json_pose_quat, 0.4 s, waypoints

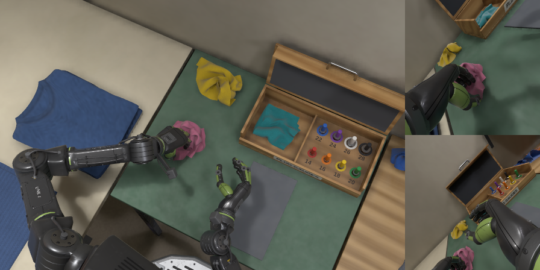R 459 4 1000, 69 70 -18, 72 -70 1, 31, tips 15 24 124, 21 70 125, 4 70 126, -13 70 121, -28 73 109. L 471 184 859, 0 1 -100, -95 32 0, 39, tips 15 -20 124, 21 -73 125, 4 -74 125, -13 -74 122, -28 -76 110. Base. Camera 84 -174 2371, 29 19 -94, 45 -89 -4
{"right": {"position": [0.459, 0.004, 1.000], "rotation": [0.245, -0.705, -0.302, -0.593], "gripper": 0.031, "thumb": [0.015, 0.024, 0.124], "index": [0.021, 0.070, 0.125], "middle": [0.004, 0.070, 0.126], "ring": [-0.013, 0.070, 0.121], "little": [-0.028, 0.073, 0.109]}, "left": {"position": [0.471, 0.184, 0.859], "rotation": [0.003, -0.583, 0.812, 0.004], "gripper": 0.039, "thumb": [0.015, -0.020, 0.124], "index": [0.021, -0.073, 0.125], "middle": [0.004, -0.074, 0.125], "ring": [-0.013, -0.074, 0.122], "little": [-0.028, -0.076, 0.110]}, "base": [0.000, 0.000, 0.000]}

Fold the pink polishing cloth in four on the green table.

{"right": {"thumb": [0.015, 0.023, 0.125], "index": [0.021, 0.070, 0.126], "ring": [-0.013, 0.070, 0.122], "little": [-0.028, 0.074, 0.109]}, "left": {"position": [0.471, 0.184, 0.857], "rotation": [0.002, -0.584, 0.812, 0.005], "thumb": [0.015, -0.020, 0.125], "index": [0.022, -0.074, 0.125]}}
